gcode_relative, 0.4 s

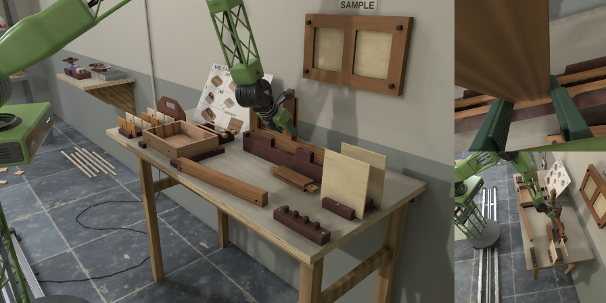R 989 65 130, 64 31 -71, 44 -90 0, 44. Base. Camera 512 -1160 609, 18 90 -39, 98 -21 -3

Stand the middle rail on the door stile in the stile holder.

G91 G1 X0.3 Y-0.1 Z-2.2 A0.3 B0.0 C0.0 S62.4
